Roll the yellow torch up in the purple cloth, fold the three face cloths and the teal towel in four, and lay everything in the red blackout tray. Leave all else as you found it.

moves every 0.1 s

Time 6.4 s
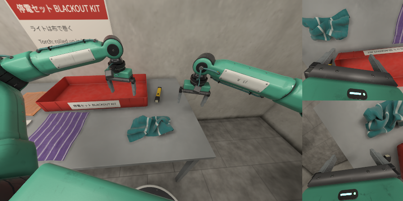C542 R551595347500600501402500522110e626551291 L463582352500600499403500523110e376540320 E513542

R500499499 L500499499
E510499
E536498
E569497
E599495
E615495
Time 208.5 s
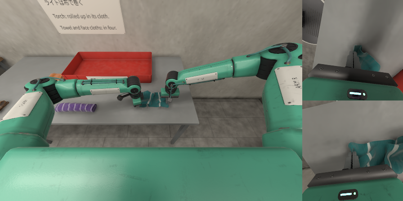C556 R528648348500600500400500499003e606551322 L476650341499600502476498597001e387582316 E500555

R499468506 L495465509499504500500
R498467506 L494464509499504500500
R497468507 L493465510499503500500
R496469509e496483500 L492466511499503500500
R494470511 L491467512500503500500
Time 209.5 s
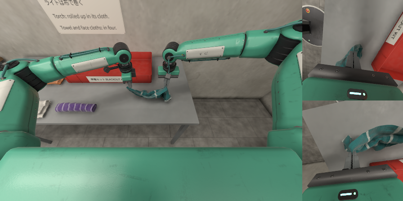C556 R522616360500600500400500500003e603536321 L466616356500600500488500599001e382563317 E500555

R490473514 L488470516500503500500
R490472514 L488469516500503500500
R491472514 L489470516500503500500
R491472514 L489469517500503500500
R491473515e485489503 L489470517500503500500
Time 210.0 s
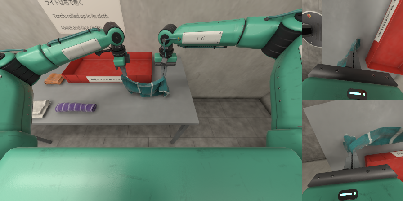C556 R517603367500600500400500499003e598531323 L461602364500600500493500600001e381556317 E500555

R491474516 L489470517501503501500
R491474516 L490471518
R492474517 L490471519500502500500
R493475518 L491472520500502500500
R493476519 L491471520500502500500e510483505
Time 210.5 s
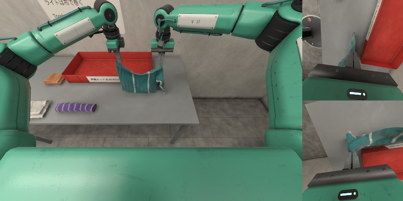C556 R512589377500600499400500499003e590526324 L455585375500600500498500600001e383549318 E500555

R492477518 L492473519
R494479516 L492475517501501500500
R495483512 L494481513
R497487509 L496486509
R499492504 L498491505500501501500
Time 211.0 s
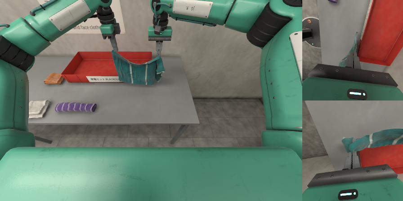C556 R509580384500600500400500500003e582523325 L451575383500600500499500600001e387543319 E500555

R500496501
hold
hold
hold
hold
